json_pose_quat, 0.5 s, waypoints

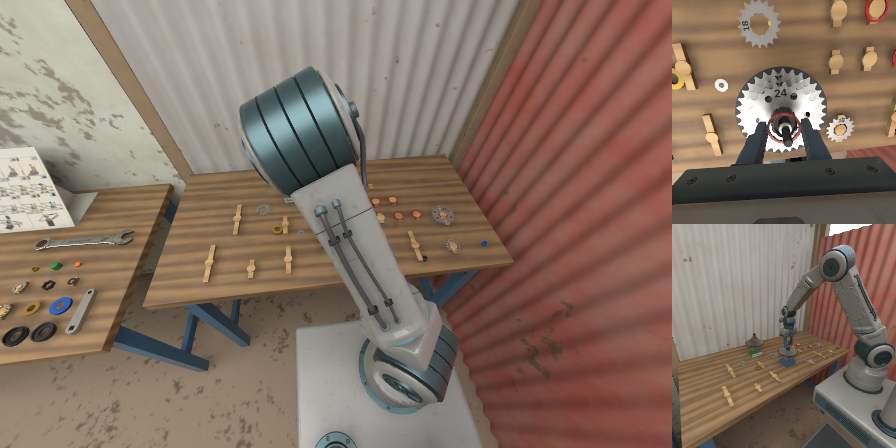R 490 95 150, 1 -9 -100, 1 -100 9, 40. Base. Head -7 52. Camera -2 142 730, 61 -7 -79, -12 -99 0
{"arm": {"position": [0.490, 0.095, 0.150], "rotation": [0.044, 0.999, 0.005, 0.004], "gripper": 0.040}, "base": [0.000, 0.000, 0.000], "head": [-0.119, 0.914]}

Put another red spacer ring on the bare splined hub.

{"arm": {"position": [0.490, 0.091, 0.144], "rotation": [0.055, 0.998, 0.010, -0.001], "gripper": 0.029}}
